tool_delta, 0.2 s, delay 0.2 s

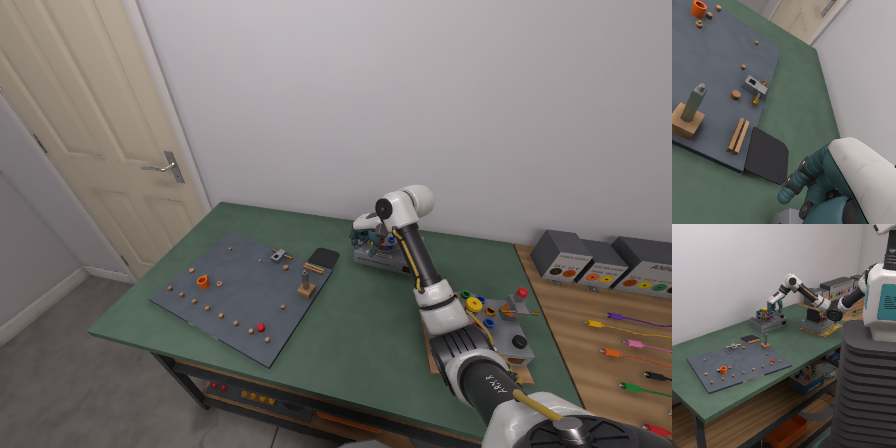R 80 519 537, 0 100 0, -79 0 61, 18, tips 15 24 124, 15 71 126, 6 44 74, -10 40 66, -21 40 59. Base. Head -22 38. Camera 1524, 0 62 78, 100 0 0

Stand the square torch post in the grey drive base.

R583561499500500486494t499502500i500495500m500500499r500500501l500500501 B500500500
